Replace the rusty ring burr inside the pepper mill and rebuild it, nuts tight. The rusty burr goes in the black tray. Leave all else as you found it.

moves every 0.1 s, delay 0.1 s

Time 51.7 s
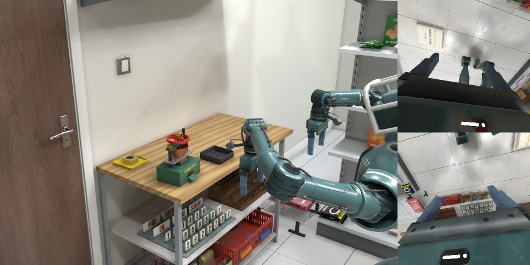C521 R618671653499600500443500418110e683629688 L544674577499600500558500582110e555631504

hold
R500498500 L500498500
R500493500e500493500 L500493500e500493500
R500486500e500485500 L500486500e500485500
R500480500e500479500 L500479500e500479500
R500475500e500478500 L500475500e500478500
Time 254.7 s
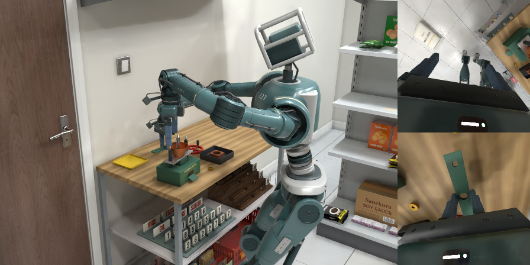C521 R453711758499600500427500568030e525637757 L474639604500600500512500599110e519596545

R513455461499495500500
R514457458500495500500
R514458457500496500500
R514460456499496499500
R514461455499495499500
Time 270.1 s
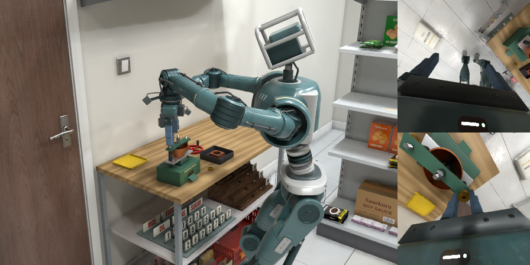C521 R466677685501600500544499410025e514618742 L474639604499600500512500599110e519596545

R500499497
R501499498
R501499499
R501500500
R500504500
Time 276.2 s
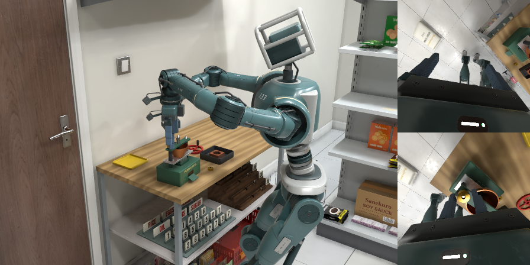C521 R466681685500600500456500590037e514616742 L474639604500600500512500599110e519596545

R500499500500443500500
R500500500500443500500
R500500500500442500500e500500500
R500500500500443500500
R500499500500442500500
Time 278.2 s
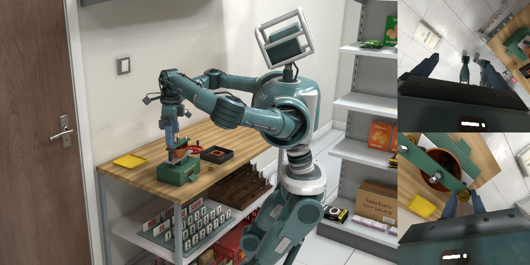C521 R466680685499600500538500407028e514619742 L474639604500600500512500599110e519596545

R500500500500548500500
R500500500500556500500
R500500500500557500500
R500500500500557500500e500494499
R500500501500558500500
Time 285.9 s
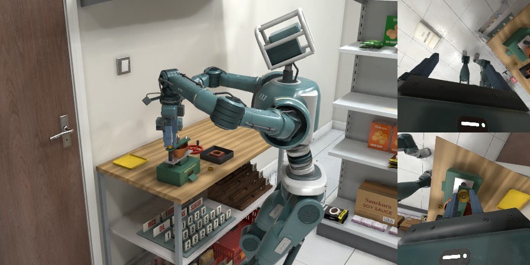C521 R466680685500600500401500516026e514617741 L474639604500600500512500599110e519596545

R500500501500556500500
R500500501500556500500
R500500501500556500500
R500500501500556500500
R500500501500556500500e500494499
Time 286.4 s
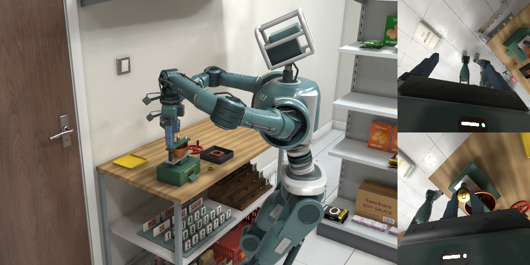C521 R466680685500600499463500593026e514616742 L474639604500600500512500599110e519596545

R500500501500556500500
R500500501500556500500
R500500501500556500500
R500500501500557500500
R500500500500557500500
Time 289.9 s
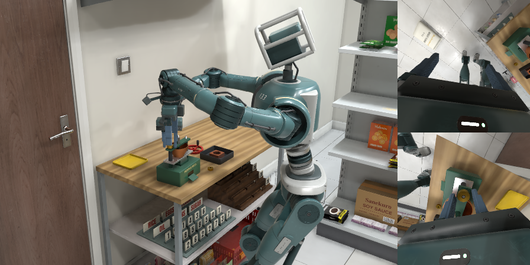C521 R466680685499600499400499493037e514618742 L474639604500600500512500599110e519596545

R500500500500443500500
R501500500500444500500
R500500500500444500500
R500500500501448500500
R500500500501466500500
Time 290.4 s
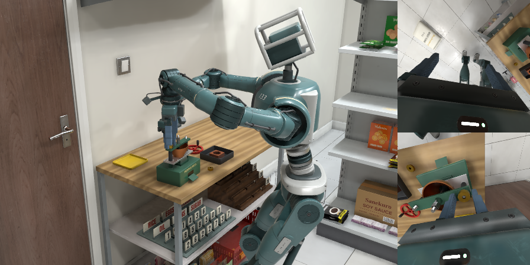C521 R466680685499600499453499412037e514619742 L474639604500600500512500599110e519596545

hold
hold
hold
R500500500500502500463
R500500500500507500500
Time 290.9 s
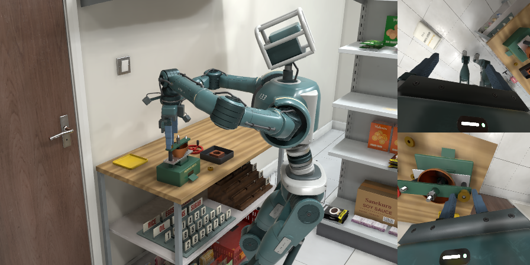C521 R466680685499600500482500402037e514619742 L474639604500600500512500599110e519596545

R500500500500524500500
R500500500500543500500e500495499
R500500500500553500500
R500500501500555500500
R500500501500555500500
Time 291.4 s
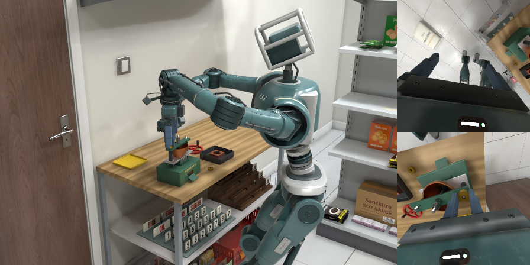C521 R466680685500600500434500425025e514618742 L474639604500600500511500599110e519596545

R500500501500556500500
R500500501500555500500
R500500501500554500500
R500500501500555501500
R500500501500555501500e501494501
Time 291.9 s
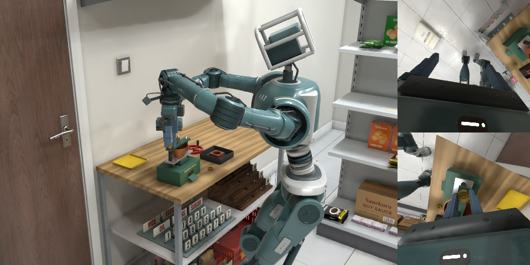C521 R466681685500600500401500514025e514618741 L474639604500600500512500599110e519596545

R500500501500555501500
R500500501500555500500
R500500501500555500500
R500500501500555500500
R500500501500555500500
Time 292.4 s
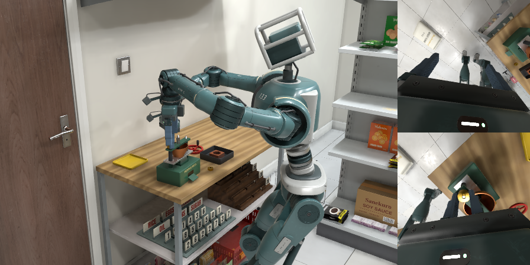C521 R466681685500600499458500591025e514616741 L474639604500600500512500599110e519596545

R501500501500556500500
R500500501500556500500e501493500
R500500501500557500500
R499500501501557500500
R500500501501557500500
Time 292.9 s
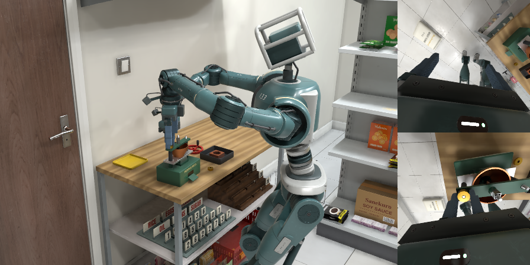C521 R466681685500600499552501586028e514614741 L474639604500600500512500599110e519596545

R500500501500556500500
R501500500500552500500
R500499500500535500500
hold
hold
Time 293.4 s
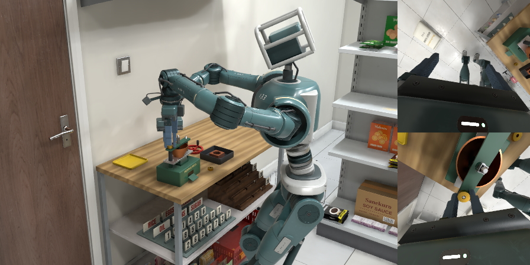C521 R466681685500600500599501515027e514612741 L474639604500600500512500599110e519596545

R500500500500501500500
hold
hold
R500500500500521500500
R500500500500539500500
R500500500500531500500
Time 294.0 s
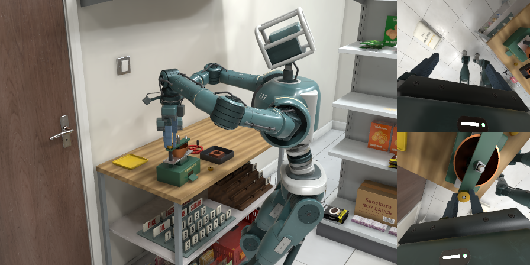C521 R466681685500600500600500501026e514612741 L474639604500600500512500599110e519596545

R500500500500514500500
hold
hold
R500500500500502500518
hold
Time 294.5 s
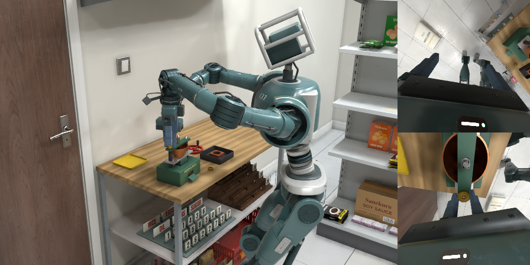C521 R466681685500600500597500475026e514612740 L474639604500600500512500599110e519596545

hold
hold
R500497500500499500500
R500485500500495500500
R502473501500488500500
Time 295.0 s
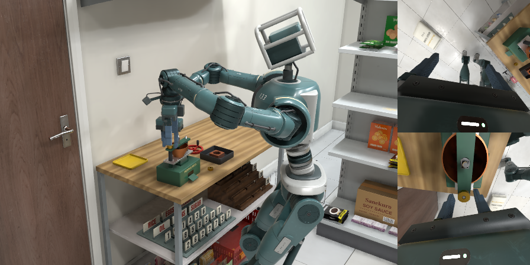C521 R466680685500600500597500474044e514612740 L474639604500600500512500599110e519596545

R510468507500476500500e509483511
R520474513500465500500e514485520
R529487520500456499500
R535502523500451499500
R537514525500449499500
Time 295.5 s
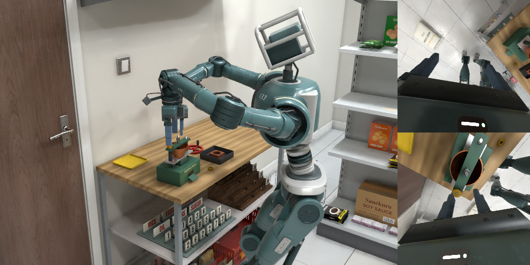C521 R473668690500600500597501523044e519605748 L474639604500600500512500599110e519596545

R536522524500449499500
R534527523500449499500
R533529521500449500500
R532533521500448500500e522514523
R531535521500448500500e521513519
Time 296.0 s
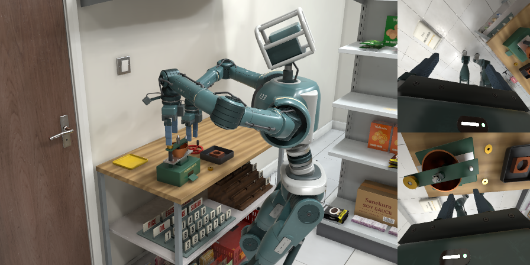C521 R492679703500600500540500592044e531613765 L474639604500600500512500599110e519596545

R529538519500449499500
R528541518500449499500
R525546517500449500500
R522548514500450500500e511518507
R516546510500456500500e504516502
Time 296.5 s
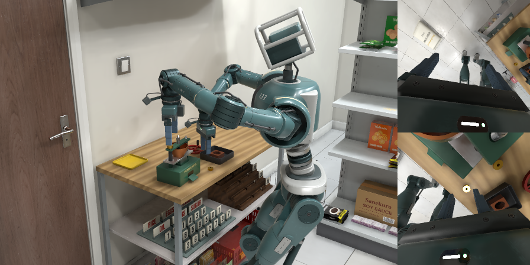C521 R506701713500600500450500586044e541622774 L474639604500600500512500599110e519596545

R509540506500464500500e499512500
R504525503500479500500
hold
hold
hold
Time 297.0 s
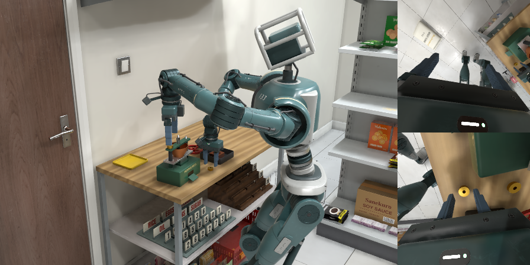C521 R511717716500600500413500550044e542627774 L474639604500600500512500599110e519596545

R499506500499500500500
R499513500
R500516500
R500515500
R500510501
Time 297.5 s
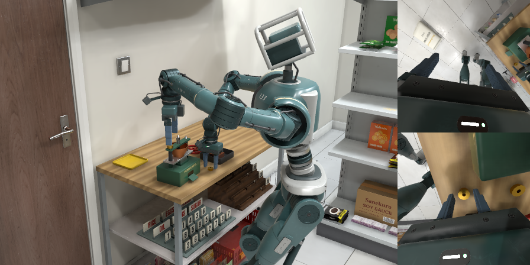C521 R511721716500600499413500550044e541629774 L474639604500600500512500599110e519596545

hold
R500500500
hold
R500500500500500500460
R500500500500500500460
R500500500500500500460
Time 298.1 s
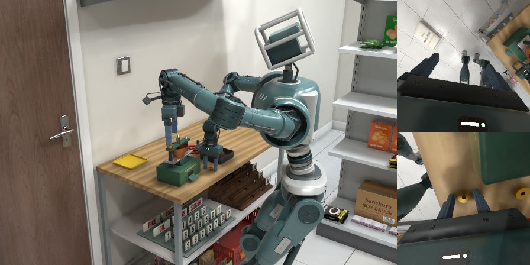C521 R511724716500600499414500550044e541631773 L474639604500600500512500599110e519596545

R500500500500500500466
hold
hold
R500497500500498500500
R499483500500489500500
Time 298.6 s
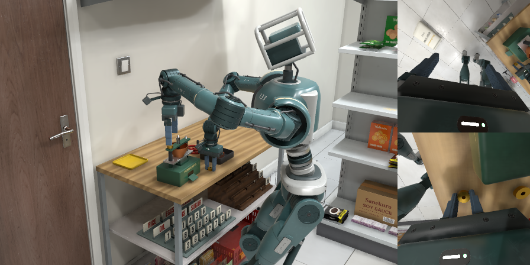C521 R511724716500600499413500550027e541631773 L474639604500600500512500599110e519596545

R498466500500477500500
R496454499500462500500e504473504
R493451499501451500500e503470502 Le501497499
R488453499501446500500e502474500
R486456499500445499500e501478498
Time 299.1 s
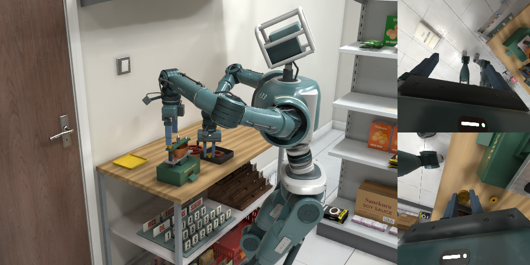C521 R509704715499600500400499491027e543620775 L474639604500600500511500599110e519595545

R483457498500443499500e499479497
R480460498500443500500e497482496
R478465498500444500500e494484493
R476469498500445500500
R474471497500444500500
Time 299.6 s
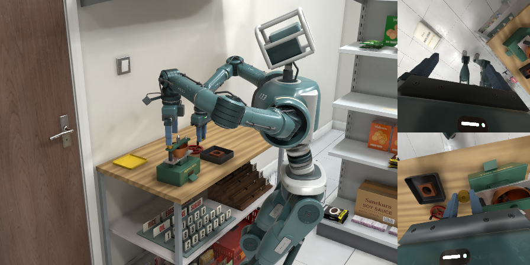C521 R499683714500600500455500411027e542610773 L474639604500600500511500599110e519596545

R473475497500444500500
R471480497500444500500
R472488498500448500500e485495487
R479502498500460500500e487501490
R488513499500475501500e491506494
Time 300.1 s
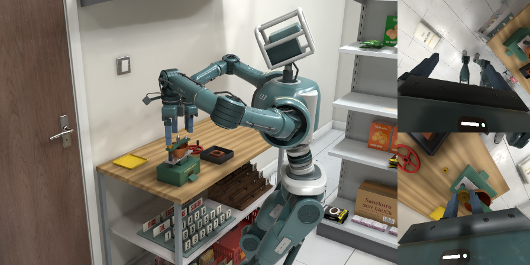C521 R485673713500600499548499412027e536607768 L474639604500600500512500599110e519596545

R496513500500488501500
R499505500
R500501500500499500500
hold
hold
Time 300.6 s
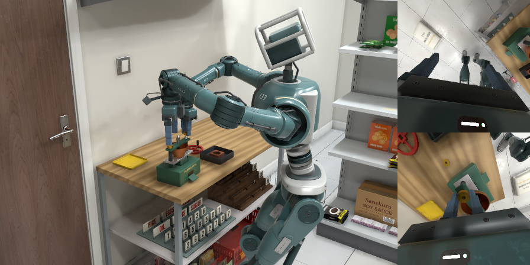C521 R483677713499600499562500421027e534609766 L474639604500600500512500599110e519596545

R500501501
R499504501
R499507501
R499508500
R500505500
hold
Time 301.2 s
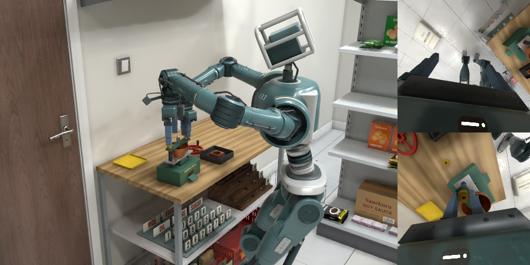C521 R482679713500600499562500421027e533610766 L474639604500600500512500599110e519596545

hold
hold
R500502500
R500505500500504500500
R500504500500523500500
R500502500500544500500
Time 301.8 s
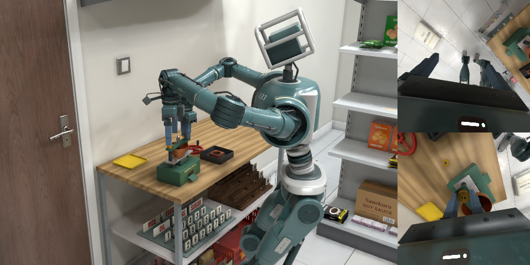C521 R482680713499600499560500420027e533611766 L474639604500600500512500599110e519596545

R500502500500555500500e499496498
R500502500500557500500
R500502500500558500500
R500502500500558500500
R500502500500558500500e499496498
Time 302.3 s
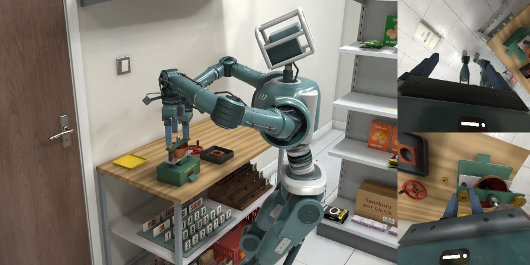C521 R482681713500600500473499404027e533609766 L474639604500600500512500599110e519596545

R500502500500558500500
R500502500500558500500
R500502500500558500500e499496498
R500502500500558500500
R500502500500558500500
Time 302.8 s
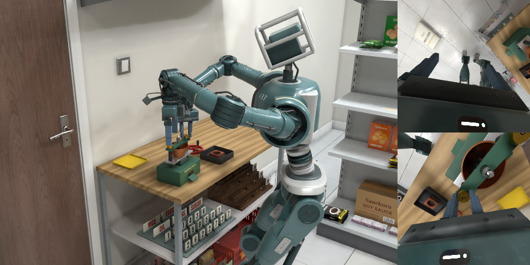C521 R482681713500600500403500474027e533607765 L474639604500600500512500599110e519596545

R500502500500558500500e499496498
R500502500500559500500
R500502500500558500500
R500502500500557500500e500494498
R500502500500558500500
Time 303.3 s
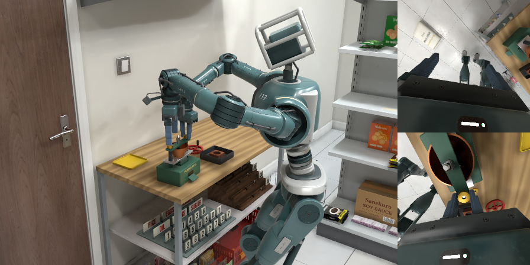C521 R482681713500600499429500571027e533606765 L474639604499600500512500599110e519596545

R500502500500558500500
R500502500500558500500
R500502500500558500500e499492496
R500502500500558500500
R500502500500558500500
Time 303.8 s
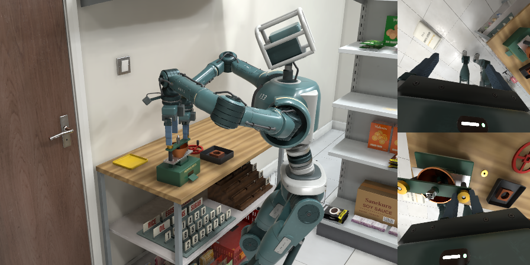C521 R483681713500600499525501597027e532602763 L474639604500600500512500599110e519596545

R500502500500558500500
R500502500500558500500
R500502500500558500500e500500500
R500502500500558500500
R500502500500558500500
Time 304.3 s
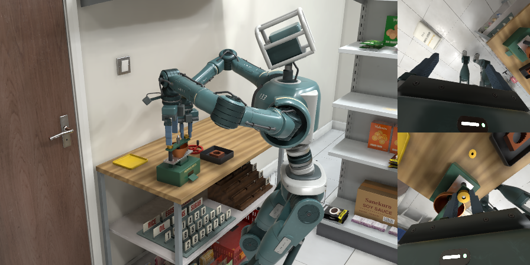C521 R482681713500600499596500527027e532600763 L474639604500600500512500599110e519596545

R500502501501554500500
R500502501500535500500
R500502500500514500500
hold
hold
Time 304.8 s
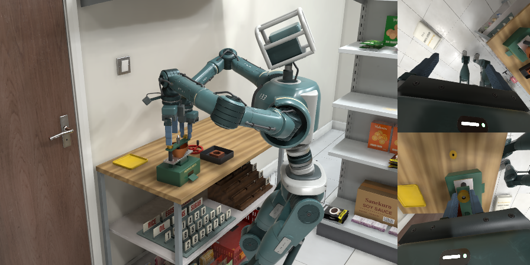C521 R482681713500600499590500457027e532599762 L474639604500600500512500599110e519596545

R500502500500499500511
R500502501500493500500
R500501500500474500500
R500500500500455500500
R500500500500446500500
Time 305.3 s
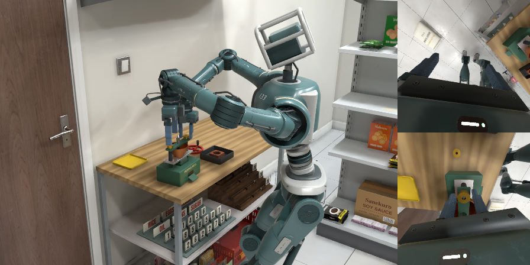C521 R482681713500600499598500481038e532600762 L474639604500600500512500599110e519596545

R500500500500444500500
R500499500500443500500
R500500500500443500500e501502502
R500500500500442500500
R500500500500442500500
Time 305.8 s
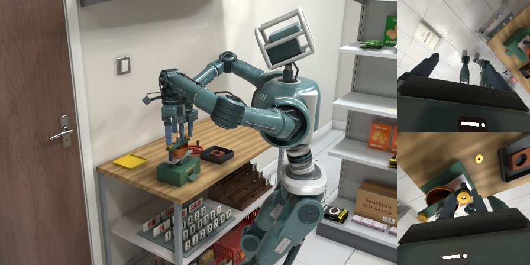C521 R483681713500600499568501574038e532603764 L474639604500600500512500599110e519596545

R500500500500442500500
R500500500500443500500
R500500500500443500500e500503501
R500499500500443500500
R500500500500443500500
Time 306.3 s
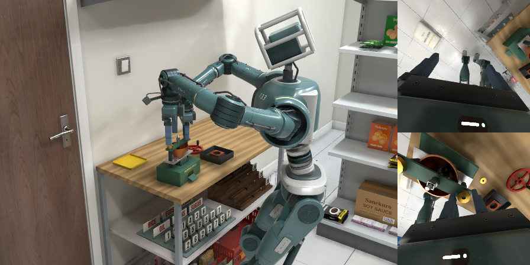C521 R482681713500600500470500595038e533606765 L474639604500600500512500599110e519596545

R500500500500443500500
R500500500500443500500e500501500
R500500500500442500500
R500500499500443500500
R500500500500444499500
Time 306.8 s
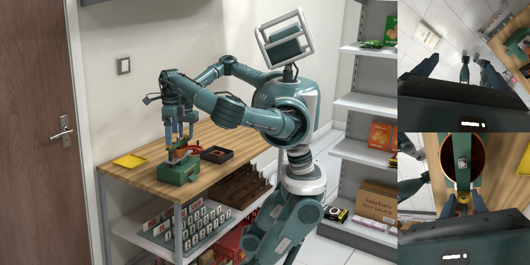C521 R482681713499600500403499522038e533608765 L474639604500600500511500599110e519596545

R500500500500443499500
R500500500500443500500e500503501
R500499500500443500500
R500500500500443500500
R500500500500443500500e501502501
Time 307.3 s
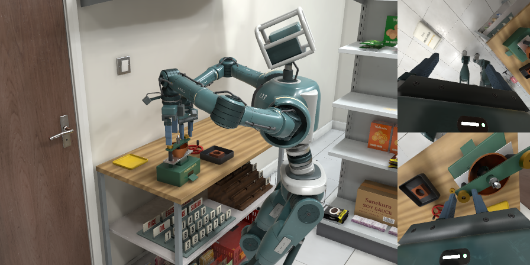C521 R483681713500600500431500428038e533610766 L474639604499600500512500599110e519595545

R500500500500442500500
R500499500500442500500
R500500500500447499500
R500500500500466499500
R500500500500487500500e500496499
